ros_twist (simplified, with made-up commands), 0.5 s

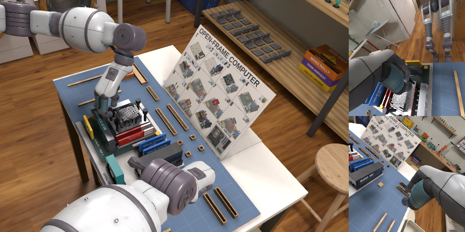R 750 -429 182, 0 0 -100, 95 32 0, 8, tips 21 38 153, 23 79 155, 8 55 93. L 668 9 110, 1 0 -100, 76 65 1, 24, tips 21 -36 153, 33 -80 155, 9 -80 154. Camera 501 -738 926, 33 58 -75, 91 -41 8

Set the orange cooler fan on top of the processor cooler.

right_twist: {linear: {x: 0.000, y: 0.000, z: 0.000}, angular: {x: 0.00, y: 0.00, z: 0.00}}
right_gripper: {position: 0.008}
right_thumb: {thumb_x: 0.000, thumb_y: 0.000, thumb_z: 0.000}
right_index: {index_x: 0.000, index_y: 0.000, index_z: 0.000}
right_middle: {middle_x: 0.000, middle_y: 0.000, middle_z: 0.000}
left_twist: {linear: {x: 0.001, y: 0.001, z: 0.024}, angular: {x: 0.00, y: 0.00, z: 0.00}}
left_gripper: {position: 0.024}
left_thumb: {thumb_x: 0.000, thumb_y: 0.000, thumb_z: 0.000}
left_index: {index_x: 0.000, index_y: 0.000, index_z: 0.000}
left_middle: {middle_x: 0.000, middle_y: 0.000, middle_z: 0.000}
